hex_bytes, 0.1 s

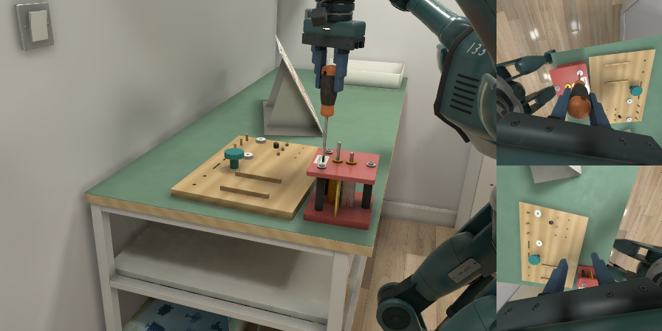R 201 219 1236, 1 100 0, 100 -1 6, 44. L 163 214 932, 0 100 0, -75 0 66, 32. Base. Camera 1310, 1 39 92, 100 -1 0

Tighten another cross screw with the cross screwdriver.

80080080080080080098A804802817800800800FF8800800800
